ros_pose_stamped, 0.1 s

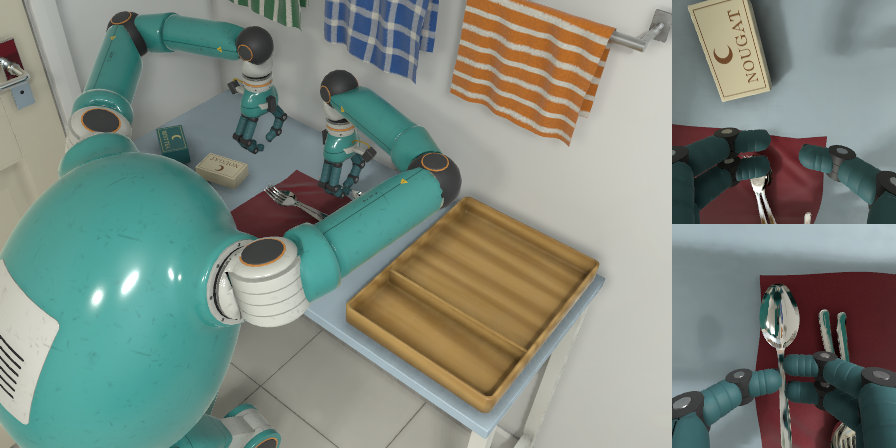R 492 1 44, -3 -11 -99, -99 -11 4, 1, tips 0 -10 128, 12 7 130, -12 8 130. L 436 193 92, 0 -1 -100, 100 7 0, 21, tips 0 20 130, 12 -18 130, -12 -18 130. Base. Camera -295 -759 966, 52 52 -68, 71 -70 1
right_pose: {position: {x: 0.4917, y: 0.0009, z: 0.0443}, orientation: {x: 0.745, y: -0.664, z: 0.024, w: 0.051}}
right_gripper: {position: 0.0011}
right_thumb: {thumb_x: 0.0000, thumb_y: -0.0105, thumb_z: 0.1284}
right_index: {index_x: 0.0115, index_y: 0.0073, index_z: 0.1299}
right_middle: {middle_x: -0.0115, middle_y: 0.0081, middle_z: 0.1299}
left_pose: {position: {x: 0.4363, y: 0.1929, z: 0.0918}, orientation: {x: 0.681, y: 0.732, z: -0.001, w: 0.002}}
left_gripper: {position: 0.0212}
left_thumb: {thumb_x: 0.0000, thumb_y: 0.0201, thumb_z: 0.1297}
left_index: {index_x: 0.0115, index_y: -0.0182, index_z: 0.1303}
left_middle: {middle_x: -0.0115, middle_y: -0.0183, middle_z: 0.1304}
base: {forward: 0.0000, left: 0.0000, turn_left: 0.000}

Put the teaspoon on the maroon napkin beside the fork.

right_pose: {position: {x: 0.4639, y: 0.0045, z: 0.0447}, orientation: {x: 0.760, y: -0.648, z: 0.017, w: 0.051}}
right_gripper: {position: 0.0001}
right_thumb: {thumb_x: 0.0000, thumb_y: -0.0046, thumb_z: 0.1249}
right_index: {index_x: 0.0115, index_y: 0.0018, index_z: 0.1269}
right_middle: {middle_x: -0.0115, middle_y: 0.0037, middle_z: 0.1273}
left_pose: {position: {x: 0.4363, y: 0.1928, z: 0.0918}, orientation: {x: 0.681, y: 0.732, z: -0.001, w: 0.003}}
left_gripper: {position: 0.0213}
left_thumb: {thumb_x: 0.0000, thumb_y: 0.0209, thumb_z: 0.1294}
left_index: {index_x: 0.0115, index_y: -0.0181, index_z: 0.1302}
left_middle: {middle_x: -0.0115, middle_y: -0.0186, middle_z: 0.1303}
